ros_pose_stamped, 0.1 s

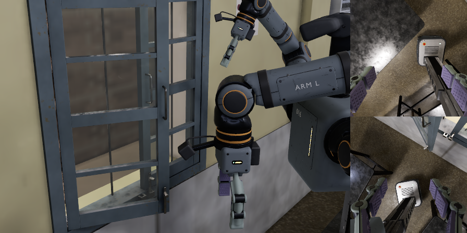R 288 -339 1502, 42 11 -90, -21 -95 -21, 74. L 402 336 1347, 0 0 -100, 0 -100 0, 106. Camera 556 1000 1766, -7 -94 -32, -100 7 0
right_pose: {position: {x: 0.2876, y: -0.3389, z: 1.5023}, orientation: {x: -0.967, y: 0.127, z: -0.205, w: 0.084}}
right_gripper: {position: 0.0740}
left_pose: {position: {x: 0.4019, y: 0.3362, z: 1.3472}, orientation: {x: -1.000, y: 0.000, z: 0.001, w: 0.000}}
left_gripper: {position: 0.1060}

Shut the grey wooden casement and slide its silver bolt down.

right_pose: {position: {x: 0.3356, y: -0.3335, z: 1.4554}, orientation: {x: -0.968, y: 0.138, z: -0.204, w: 0.050}}
right_gripper: {position: 0.0470}
left_pose: {position: {x: 0.4022, y: 0.3369, z: 1.3465}, orientation: {x: -1.000, y: 0.000, z: 0.000, w: 0.000}}
